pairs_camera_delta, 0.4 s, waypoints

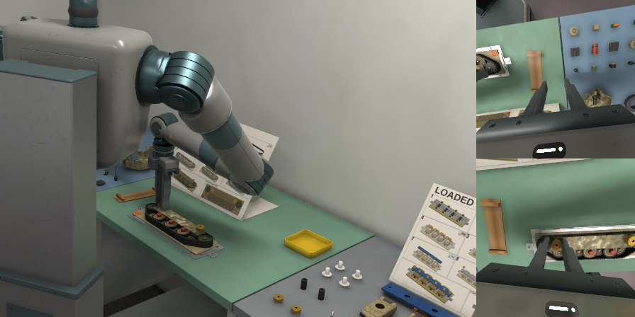R -243 140 1885, -7 93 36, 53 34 -78, 33. L -380 -13 2059, -8 93 35, -70 -30 65, 44. Base. Camera 1658, 8 -93 -35

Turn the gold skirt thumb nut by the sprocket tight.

R: position x=+1 y=+1 z=-3 rotation rx=+4.1 ry=-57.2 rz=-21.1 | L: position x=-1 y=+0 z=-1 | base forward=+0 left=+0 turn_left=+0.0
